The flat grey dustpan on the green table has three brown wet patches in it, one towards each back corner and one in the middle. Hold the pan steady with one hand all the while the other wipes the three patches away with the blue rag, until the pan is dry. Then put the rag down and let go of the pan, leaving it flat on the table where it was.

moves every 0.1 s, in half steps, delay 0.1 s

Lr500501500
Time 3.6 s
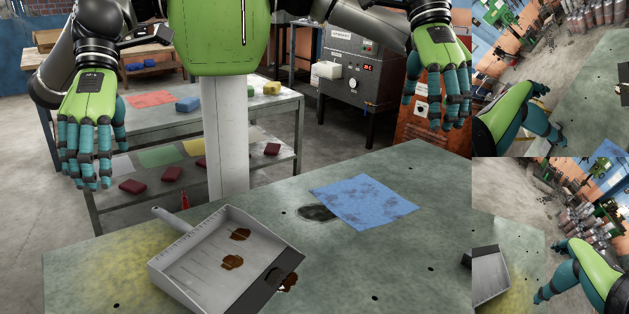C527 R449562372500600499502499400096t515488623i521606624m504606625r487607622l472604602e393555447 L575554394500600499498501600096t515512623i521394624m504394625r487393622l472396602e616546482

R499508510500504500500t500506501i500494501m500494500r500494500l500496502 L499510510500506500500t500496501i500502501m500501500r500502500l500501501
R500518525499508498500t500511501i500489501m500488500r500488500l500491504 L500526525500514500500t500488503i500506502m500503501
R498534545499516496500t500511501i500488501m500488500r500488500 L501546542500522500500t500494502i500504501m500503500
R496550563498524493500t500512500i500488500m500488500r500488500 L501564558500532500500t500503499i500499500m500501500
R496558576498526491500t500512500i500489500m500488500r500488500l501495503 L501574566499536502500
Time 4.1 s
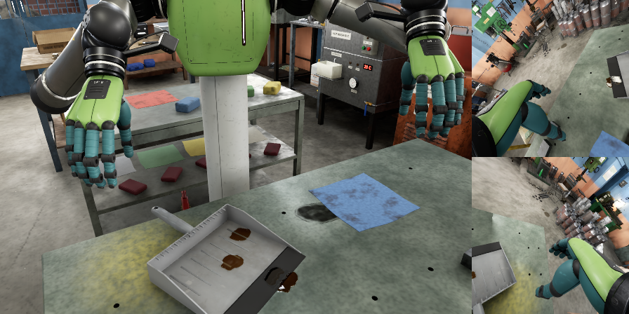C527 R449567379502600498492499400079t515500624i521593626m504594625r488594622l472596606e391559451 L575562400500600499511501599090t515504625i521401626m504397626r487395622l472397603e619546490

R497560580498528491500t500512500i500490500m500488500r500488500l501490503 L500576568499538502500
R497562580498528491500t500502500i500500499m500499500r500495500l501490502 L500578568499538502500
R497562582498528491500t501513499i500494499m500497499r500496500l500491501 L500576568501538502500
R497564582500530494500t500501500i500497500m500497500l500498500e487540563 L500576570502538501500e524364533
R497562580500528494500t500503500i500495500m500495500r500497500l500497500 L499576568500538500500e515346500
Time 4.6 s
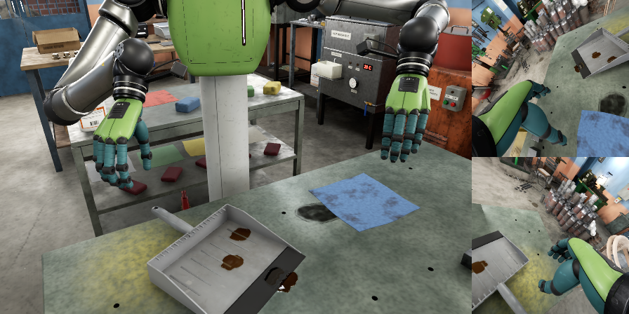C527 R448584400510599494466497406052t516515624i521581625m504583625r488581622l473583609e387573468 L575582419500600499545501589096t515510623i521397625m504396626r487395622l472397603e628531513

R498562578498528491500t500505500i500497500m500499500 L500576568499538502500e502386486
R498560576498528491500t501522496i500489499m500496499 L502576569501536502500
R503564561500524494500t499500500i500500501m500499500 L503574567499536502500
R504570538499520496500t499492501i500503501 L500578568500538500500
R506566516499516496500m500500501 L501580560500538500500
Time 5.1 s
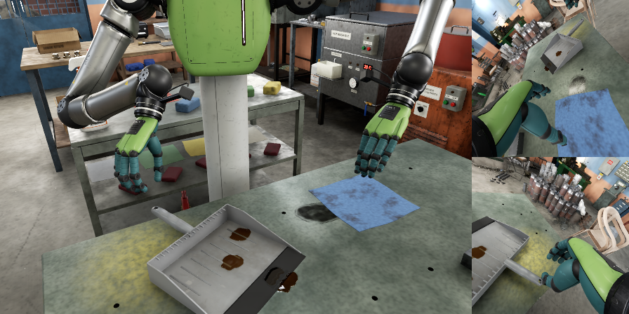C527 R448601419515598489444499417038t515524624i521575625m504578625r488579622l473581609e385583486 L575603437499600499574501568096t515510623i521397625m504396626r487395622l472397603e630507512

R508554502499512496500 L499582549500538500500
R507536498 L500576533500532500500
R503514497500502500500 L500564516500524500500
R501502498 L501540502500516500500
L501518498
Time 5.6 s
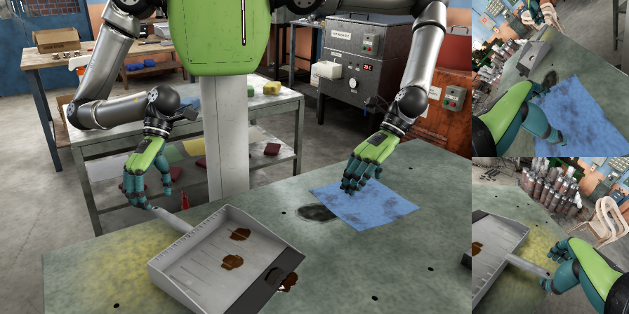C527 R450611419516598487438500422048t515515625i521578626m504578626r488579622l473581609e388587492 L575623447499600500589501545096t515510623i521397625m504396626r487395622l472397603e629525516

hold
hold
R500502500 L500500500
R502512499e497498497 L502512501
R503524495 L502524501
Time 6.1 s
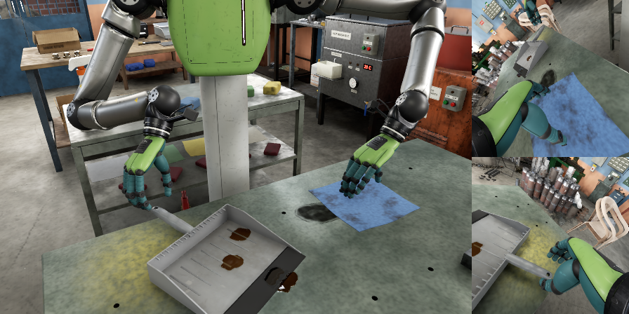C527 R450612419516598487438500422048t515515625i521578626m504578626r488579622l473581609e388587492 L575624446499600500590501543096t515510623i521397625m504396626r487395622l472397603e629529516

R506532493 L502530501
R506536493 L500528500500502500500
R506534493 L500522500
R506528493 L500518500
R505516497 L500510500
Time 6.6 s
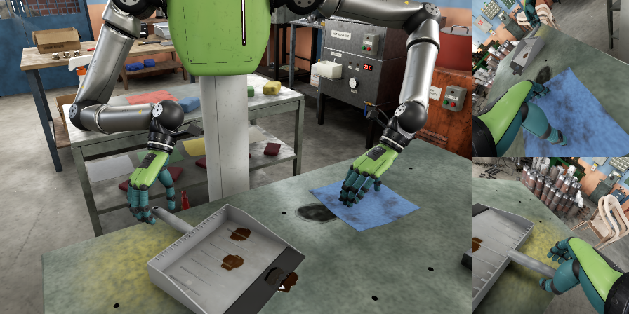C527 R451620417516598487438500422048t515515625i521578626m504578626r488579622l473581609e389587492 L576631446499600500591501542096t515510623i521397625m504396626r487395622l472397603e627536517

hold
L502502501
Lm500499500
hold
L500506500
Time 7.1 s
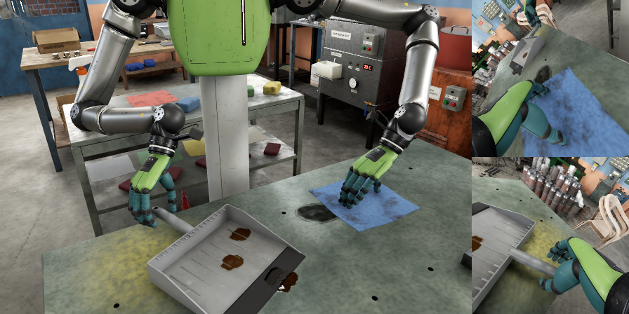C527 R452621417516598487438500421048t515515625i521578626m504578626r488579622l473581609e390588493 L576632446499600500591501542096t515510623i521397625m504396625r487395622l472397603e627537518

Rt500504500i500496500m500497500r500497500l500497500 L500508500t500494501i500501500m500503500r500503500
Rt500510500i500491500m500491500r500491500l500491500 L502508501t500492501i500503500m500505500r500505500l500502501
Rt500513500i500487500m500488500r500488500l500488500 Lt500491501i500502500m500506500r500505500
Rt500512500i500486500m500487500r500488500l500488500 Lt500492501i500500499m500506500r500505500
Rt500510500i500493500m500492500r500489500l500489500 Lt500492501m500506501r500505500
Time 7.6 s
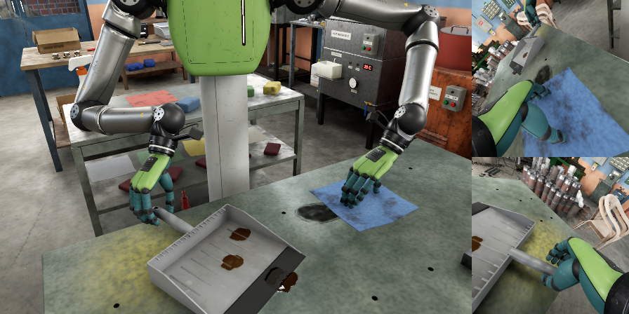C527 R452621417516598487438500422027t515526625i521567626m504568626r488569622l473570609e390588493 L576632446499600499591501542089t515506624i521402627m504400625r488400622l472399604e627537518

Rt500498499i500494499m500494499r500494500l500495500 Lt500493501i500498499m500506501r500505500
Rt501508497i500494498m500498499r500493500l500494500 Lt500493500i500493498m500506500r500505500l500497498
Rt503525491i499486495m500495497r500496499 Lt500494500r500505500
Rt505539482i499481492m500492496r501494498 Lt500493500m500505500r500505500
Rt506542479i499478491m500490496r501492497 Lt500492501m499506501r500505500
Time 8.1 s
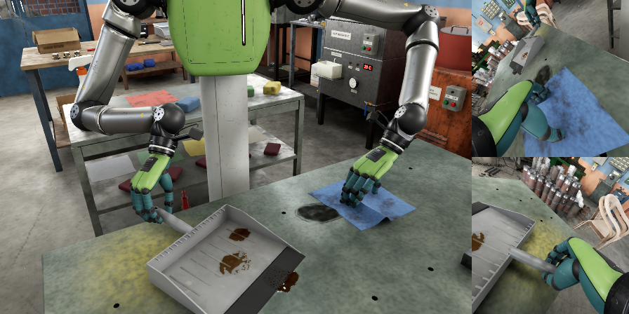C527 R452621417516598487438500421017t515530624i521561625m504562625r487560622l472560609e390588493 L576632446499600499591501542083t515500624i521399626m504405625r488409621l472396602e627537518

Rt506542479i499477490m501489496r501492497l500498500 Lt500492501r500505500
Rm501489495 Lm500506501r500505500
Rt504539481i497478491m501490496l500499500 Lm500505500r500505500
Rt503535484i496481492m500491496r500493497 Lm500505500r500505500
Rt502531487i495483493m500493497r500494498 Lm500505500r500505500
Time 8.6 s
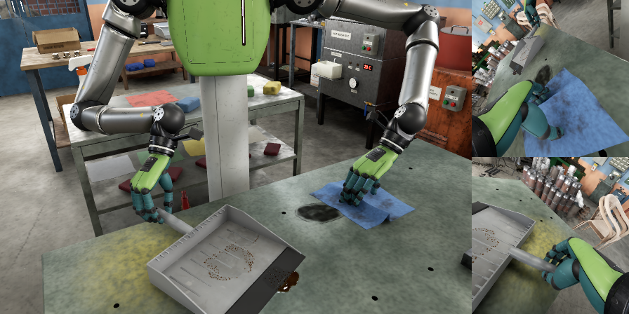C527 R452621417516598487438500421016t516530624i525561626m505561625r488560622l472558609e390588493 L576632446499600499591501542076t514496624i521398625m504411625r488417621l472396602e627537518

Rt502527489i495484494m500494497 Lm500505500r500505500
Rt502525491i498485495m500494498 Lm500505501r500505500
Rt503524491i499486495m500494498 Lt501500500m500505501r500505500
Lm500505501r500505500
Rt503523492 Lm500505500r500505500
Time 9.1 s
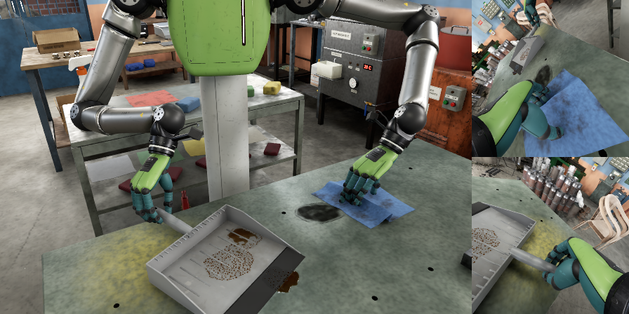C527 R452621417517598487438500421016t515530624i521561626m504562625r487560622l472558609e390588493 L576632446499600499591501542073t515496624i521398625m504417625r488424622l472396602e627537517

Rt503524492 Lm500505500r500505500
Rt503526490i499485494r501493497 Lm500505500r500505500
Rt503527490 Lm500504500r500505500
Lm500504500r500505500
Rt503530488i499484494m500493497 Lm500504500r500505500
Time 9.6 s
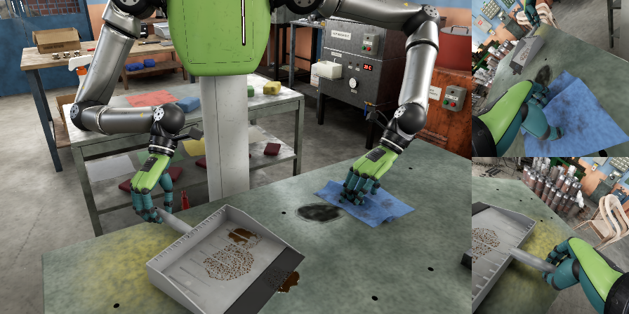C527 R452621417517598487438500421016t515530624i521561625m504562625r487560622l472558609e390588493 L576632446500600499591501542070t515496624i521398625m504424625r488432622l472396602e627537517

Rt504531488i499483494 Lm500504500r500505500
Lm500504500r500505500
Rm501493497 Lm500504501r500505500
Rt504530488 Lr500505500
Rt503528489i500484494 Lm500504500r500505500
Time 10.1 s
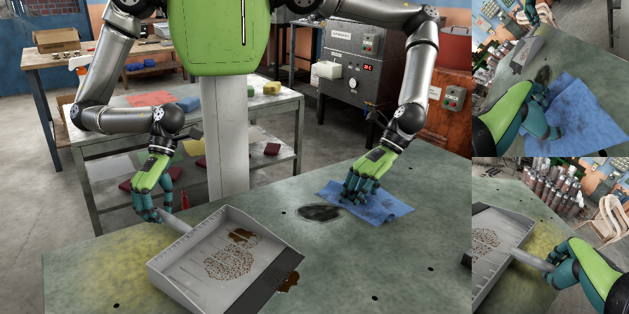C527 R452621417517598487438500421016t514530624i520561626m504562625r487560622l472558609e389588493 L576632446500600499591500542067t515496624i521398625m504430625r488440622l472396602e627537517

Lm500504500r500505500
Rt503527490i500485495m500494498 Lm500504500r500505500
Rt503526490 Lm500504500r500505500
Lr500505500
Rt503525491i498486495m501495498 Lm500504500r500506500
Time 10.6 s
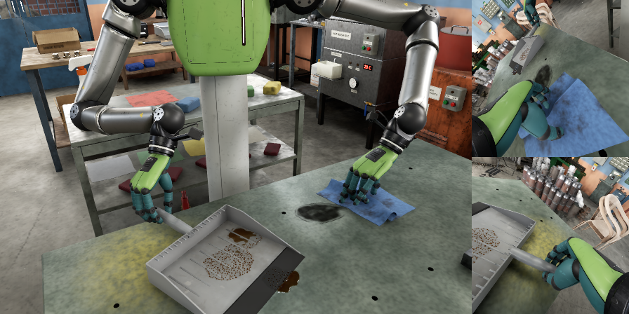C527 R452621417517598487438500421016t515530624i522561626m504562625r487560622l472558609e389588493 L576632446500600500591500542064t515496624i521398625m504435625r488448622l472396602e627537517

hold
Rt502524492 Lm500504501
Ri499487495 Lm500503501
Lm500504500
Lm500504500
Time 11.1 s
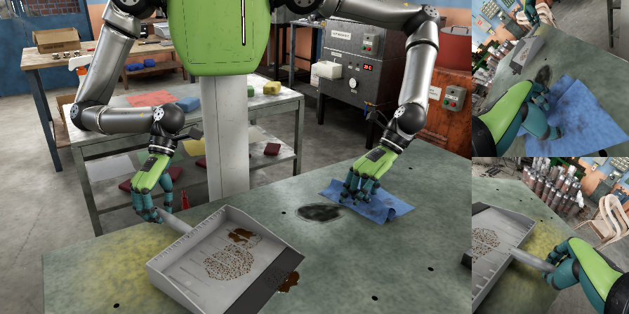C527 R452621417517598487438500421017t514529624i520561626m504562625r487560622l472558609e390588493 L576632446500600499591501542061t515496624i521398625m504441625r488453622l472396602e627537517

Rt503525491 Lm500504500
Rt503527490i500486495 Lm500504501
Rt503528489i500485494 Lm500504501
Rt503529489m500494498 Lm500504500
Ri499484494r501493497 Lm500504500
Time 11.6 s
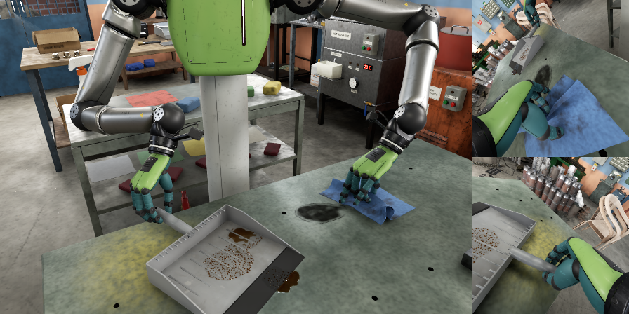C527 R452621417517598487438500421016t514530624i521561625m504562625r487560622l472558609e390588493 L576632446500600499591500542058t515496624i521398625m504448625r488453622l472396602e627537517

Rt503529488 Lm500504501
hold
Rt503528489 Lt501489500i500503501m500499500r499482501
Lt502471497i500513503m500502497r500475500l500501501
Lt503454490i500522503m501507495r500480499
